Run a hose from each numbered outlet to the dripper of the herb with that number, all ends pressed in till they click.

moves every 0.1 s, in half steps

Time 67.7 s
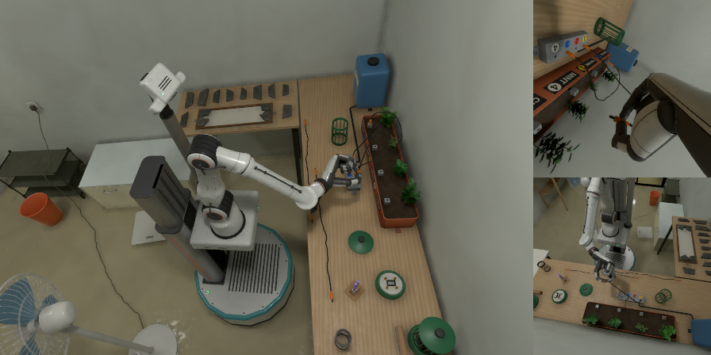C554 R551776442598520508491504599000t525553654i526578656m510564589r485561579l469559572e412693418

R548476610507520485500
R552484612505520493500
R554490613505518497500
R552494612504516501500
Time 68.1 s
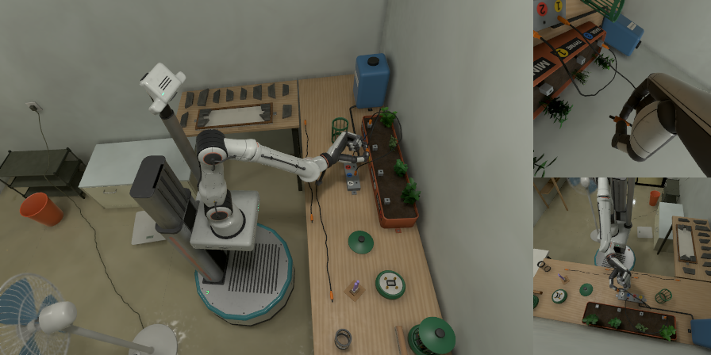C554 R565771468599513490510501599000t525553654i526578656m510564589r485561579l469559572e419694424

R556498613505514505500
R554504613505512509500
R554512611506510511500
R549532604506508513500
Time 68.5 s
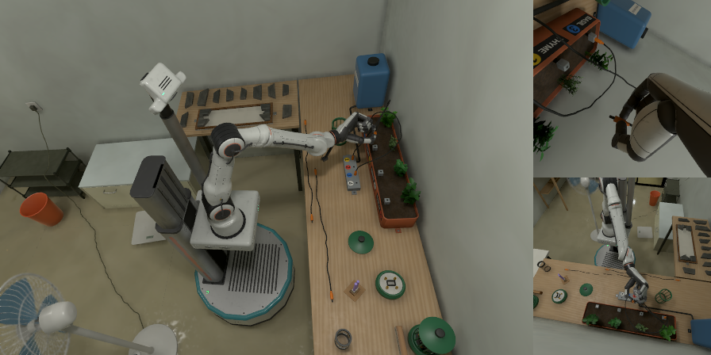C554 R578772491596519479522499598000t525553654i526578656m510564589r485561579l469559572e431699434

R547554593505506517500
R536580573503506519500
R522596550501504516500
R509598530
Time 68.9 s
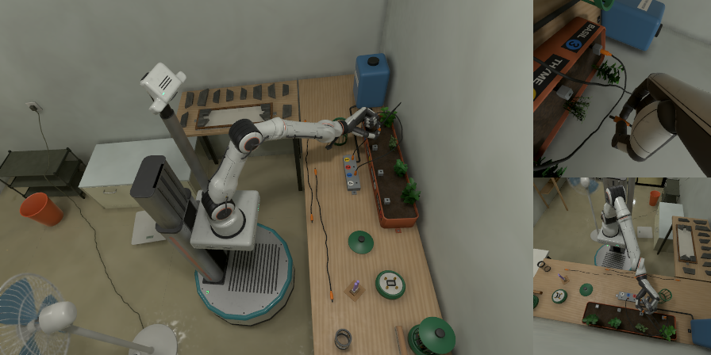C554 R586789506591533473528500596000t525553654i526578656m510564589r485561579l469559572e444709446

R502586514
R499564504
R498546500502498500500
R498524500
